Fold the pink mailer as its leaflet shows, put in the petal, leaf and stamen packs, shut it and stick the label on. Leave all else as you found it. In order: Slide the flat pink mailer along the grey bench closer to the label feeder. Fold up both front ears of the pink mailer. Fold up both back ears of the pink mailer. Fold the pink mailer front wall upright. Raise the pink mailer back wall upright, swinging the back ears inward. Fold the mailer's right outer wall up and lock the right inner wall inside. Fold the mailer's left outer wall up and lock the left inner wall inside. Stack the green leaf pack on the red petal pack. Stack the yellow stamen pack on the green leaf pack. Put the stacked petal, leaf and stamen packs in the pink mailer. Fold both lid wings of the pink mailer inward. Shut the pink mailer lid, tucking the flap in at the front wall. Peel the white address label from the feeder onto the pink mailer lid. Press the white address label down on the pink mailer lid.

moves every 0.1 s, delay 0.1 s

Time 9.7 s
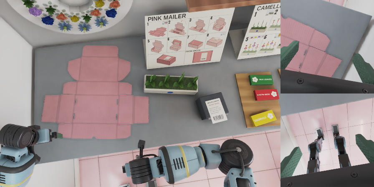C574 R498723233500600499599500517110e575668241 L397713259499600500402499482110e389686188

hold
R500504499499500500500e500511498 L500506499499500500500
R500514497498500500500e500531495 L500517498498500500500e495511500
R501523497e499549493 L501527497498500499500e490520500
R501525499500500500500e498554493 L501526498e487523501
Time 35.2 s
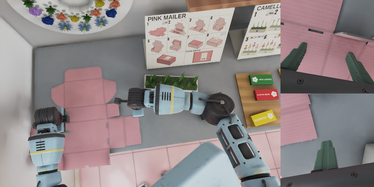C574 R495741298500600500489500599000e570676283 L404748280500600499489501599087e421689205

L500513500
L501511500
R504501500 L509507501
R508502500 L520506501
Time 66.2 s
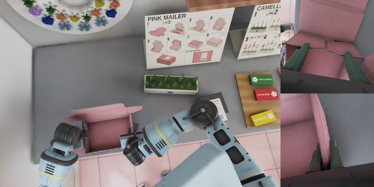C574 R488748274493586551599500514011e558679278 L431735263500600501485499599070e413696189

hold
hold
hold
R499507502
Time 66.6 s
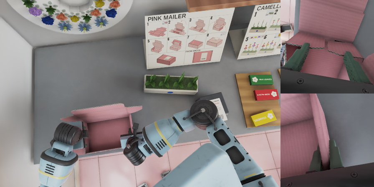C574 R488749274493586551599500514010e558679278 L431735263500600501485499599070e413696189

R498512502
R498516502e497505497
R498518501
R497519502
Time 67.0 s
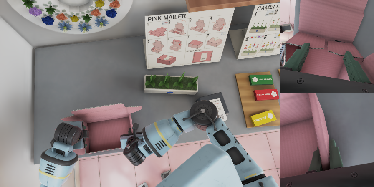C574 R488749274494586551599499513010e557679278 L431735263500600501485499599070e414696189

R497519502500499501509
R497520502
R498521503
R499501503501501499500 L498502502500500500500
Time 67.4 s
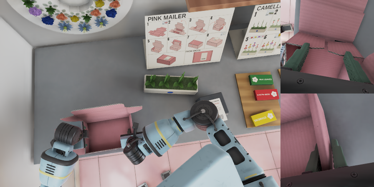C574 R488751273492587548599501514019e558679278 L431735263500600501485499599070e414696189

hold
R498500504505501499497
hold
hold
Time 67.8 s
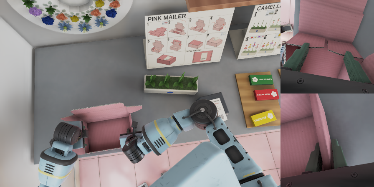C574 R488750274494588547599500514019e558679278 L430735263499600501485499599071e413696189

hold
R501503500501500500492 L497491497499499499460e492489498
L491481492499495499460e483477495
R502504501501500500497 L476484489499485499460e480479487
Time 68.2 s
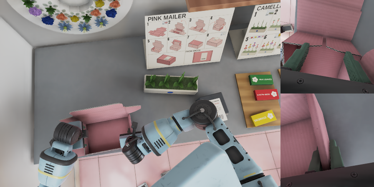C574 R487750274493587548599500514010e557679278 L430733262500600500484500599066e412694189

L464496487499475499460e484490482
R502505501501500500497 L459503488500470500463
L461504489500470501500
L464507492500470501500
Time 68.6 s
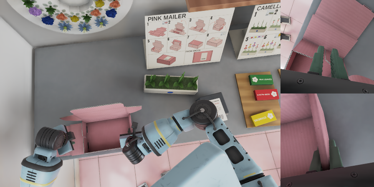C574 R488750274493587548599500514009e558679278 L416729257500600500453500588008e405688182

L467510495501470502500
R502509501503500500500 L471513498501470503500
R502513502505500501500 L474514501501470504500
R502514501 L477517503501470504500
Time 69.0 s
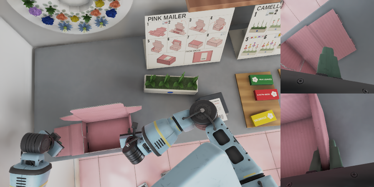C574 R487750274493587549599500514010e557679278 L401733254497600501419497558000e403689178

L478518505501470504500
R502514501503500500500 L477517505501470504500
L478516504501471505500
L482515504501476504500
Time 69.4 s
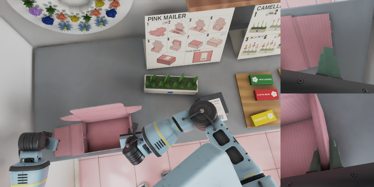C574 R487750274493586550599500513009e557680278 L391740256491600500402491515000e406692180

L486511503501482503500
L491506503500489502500
hold
L500500501500500500500
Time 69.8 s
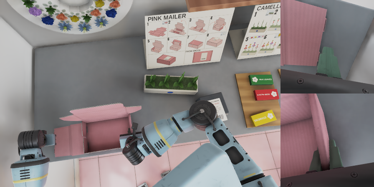C574 R487750274493586550599500513009e557680278 L385745257487599498402486487000e408693183

hold
L499502500
L497507499
L496511498
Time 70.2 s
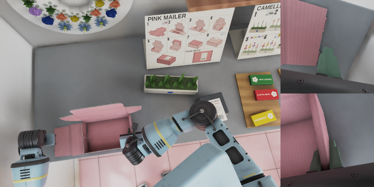C574 R487750274493586550599500513009e557680278 L385745257486599498402486486000e408693183

L496513498500499500500
L497514498
L499516499
L501517501
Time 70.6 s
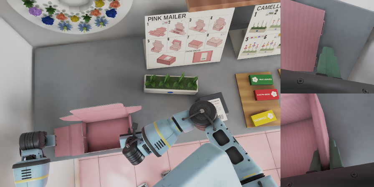C574 R487750274493586550599500513009e557680278 L384750255486599498402486485000e408695182

L506512502
L510504503500500501500
L511497503499500506500
L509488502498500511500
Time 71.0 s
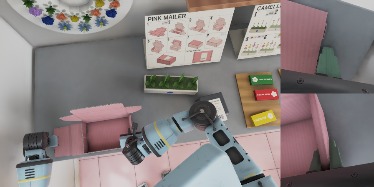C574 R487750274493586550599500513009e557680278 L385753255485599498402485485000e409696182

L506481502498500515500e497495501
L508481503497500517500
L511483503497500519500
L513484504497501519500
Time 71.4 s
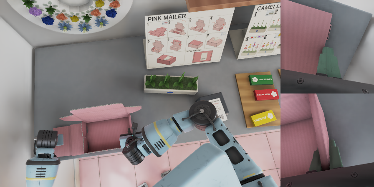C574 R487750274493586550599500513009e557680278 L387746256463593494408462486000e409695182

L516485504497501519500
L515488504498500516500
L506501502500500499500
L495516501502501481500
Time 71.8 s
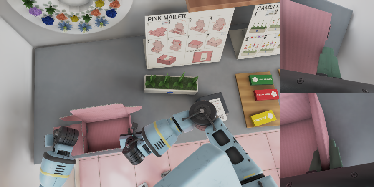C574 R487750274493586551599500513009e557680278 L392739256437577491424436488000e411695186

L491525500503501472500
L493526500504500471500
L493520500504500473500
L492513500504501476500
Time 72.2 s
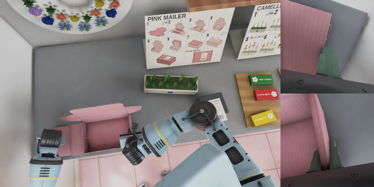C574 R487750274493586551599500513009e557680278 L387747256465594495408465486000e409696182

L493512500503500480500
L496514500502500485500
L503511502502500490500
L508503502501500494500
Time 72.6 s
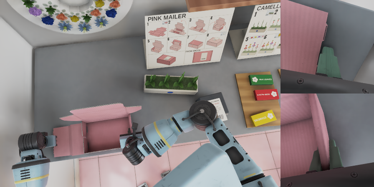C574 R487750274493586551599500513009e557680278 L385753255495600499401495486000e409695182

L509493502
L507484502
L511478503
L516473504e495493499
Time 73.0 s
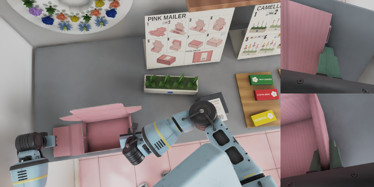C574 R487750274493586551599500513009e557680278 L388750256500600500401500485000e409695182

L528466505
L537463507
L533470506502500500500
L524479505506500500520
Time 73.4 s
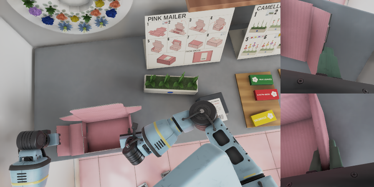C574 R487750274493586551599500513009e557680278 L399736257500600500401500486000e407693182

L524482504509500499500
L528483505512500498540
L529490506513499496531
L527499506512499494539
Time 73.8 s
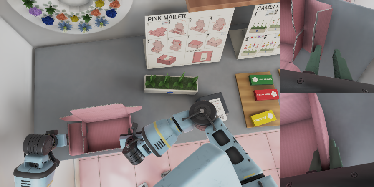C574 R487750274493586551599500513009e557680278 L411726259500599514401502486032e407695178

L524505506511499493500
L522510506511499492524
L527516506511498488500
L532521507510498485492
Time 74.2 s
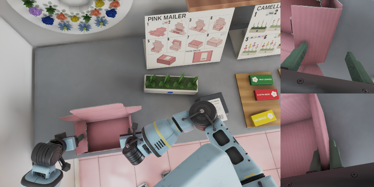C574 R487750274493586551599500513009e557680278 L422727261510594532402515486084e409701172

L528519506508499489500
L520516505506499495480
L510517503503499502500
L501519502501499507492
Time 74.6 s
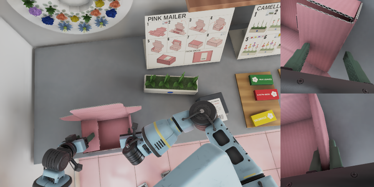C574 R487750274493586551599500513009e557680278 L434735264523587544406532487062e414709166

L496519501500499512500
L496519501499500515490
L494516501500500516500
L494516501502500514490
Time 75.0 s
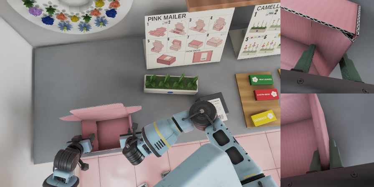C574 R487750274493586551599500513009e557680278 L433742264508589546402516485045e416711165

L492513501503500510489
L492511500503500506478
L491508500503500503500
L493507501502500501490
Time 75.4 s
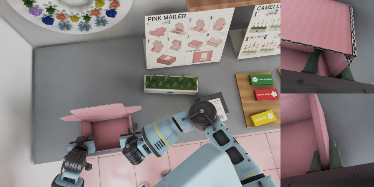C574 R487750274493586551599500513009e557680278 L431747264494587549401501486023e417712163

L495505501501499500492
hold
L498504501499500500500
hold
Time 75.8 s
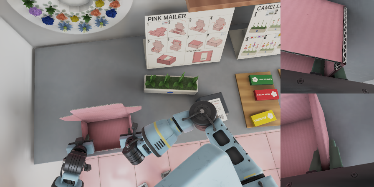C574 R487750274493586551599500513009e557680278 L429748264493585552401500485010e417712161

hold
hold
L499508502
L499513502
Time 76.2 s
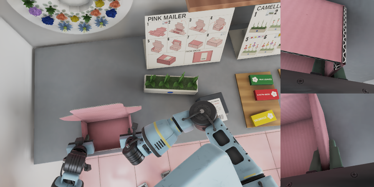C574 R487750274493586551599500513009e557680278 L429748264492585552401500486009e417712161

L499517501
L500520501
L500520501
L500520501499500498510
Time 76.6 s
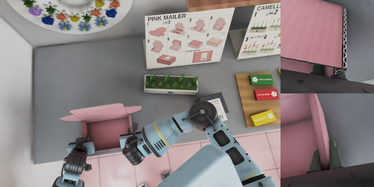C574 R487750274493586551599500513009e557680278 L429749264491585552401499485009e417713161

L500520502
hold
L499519502
hold
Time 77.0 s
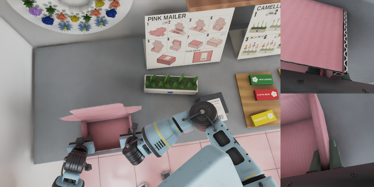C574 R487750274493586551599500513009e557680278 L429750263493586550401500485019e417713162

hold
hold
hold
R502511501 L499519503502500500526
R501508501 L499516502
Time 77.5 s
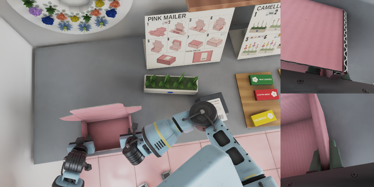C574 R487750274493586551599500513009e557680278 L429750263493587549401500485019e417713162

R501505501 L499505499503500500500e498499492
R500502502 L500490495e493495490
R500501508 L501471489
R499501516e501494502 L501454487503501500495
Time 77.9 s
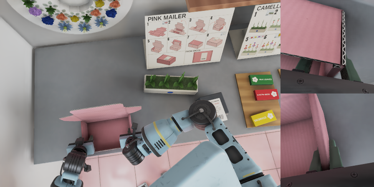C574 R487750274493586551599500514009e557680278 L430747261493587549401500486045e415711161

R498501520 L499452491500507501500
R497502519502500500537 L495456498498514502500
R498502511 L492464505496521503500
R500501503 L490470510495526504500
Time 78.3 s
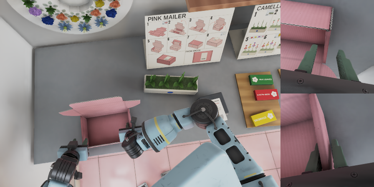C574 R486749282493585552599500514026e558677279 L428726259498587549400498500040e409704161

R501490496 L489473512494528505500
R503475491 L489474513494528505500
R505462487e502480507 L489474512494528504500
R511457486500498500526e506476509 L488474511494529504500
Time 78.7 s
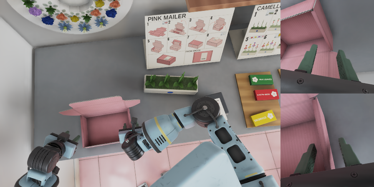C574 R487742279493585553599500514046e558675280 L424714264511591539409493541040e403693171

R526468494498494498500e524478513 L487473513495529505500
R542484504497490496500e543483515 L487474515495528505500
R551494510497488495500e554486514 L487475519494528505500
R551497511497487495500e558487510 L486476522494527505500e508465539
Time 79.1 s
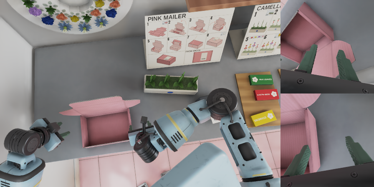C574 R501729278490586550597497525072e569666285 L418701270519595524436493576040e403682184

R547498510497488495500e555487506 L485480525495525504500e511462538
R542498509497490496500e551488501 L485484528496522504500e517463539
R542499510497490496500e552489497 L491492527496520504500
R547498512497488495500e558487492 L499501524496519504500
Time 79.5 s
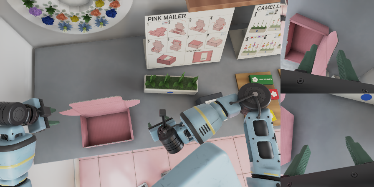C574 R521728282487589544591493542072e593660288 L412692281520598509468497595040e408666202

R550498512496487495500e562487486 L503507517497515503500
R551498511496488495500e563489480 L503506508499507502500
R552498511497488495500e562490474
R551497511497487495500e560492468
